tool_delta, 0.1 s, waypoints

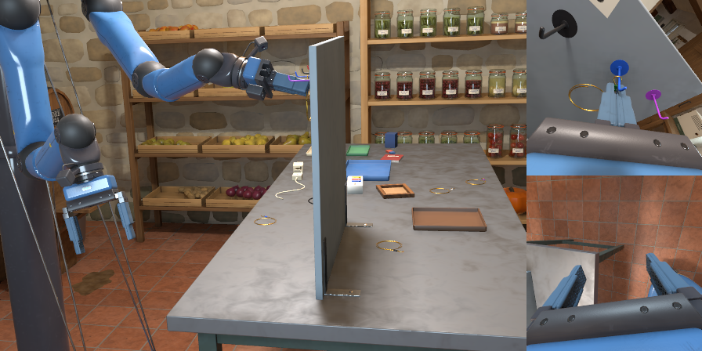R -332 411 1209, 23 94 -26, -97 23 -5, 94. L 78 146 1381, 91 22 -34, -19 -51 -84, 4. Base. Camera 1394, -1 24 97, 100 5 0

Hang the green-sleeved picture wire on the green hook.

R500500500 L501499492507493511496 B500500500
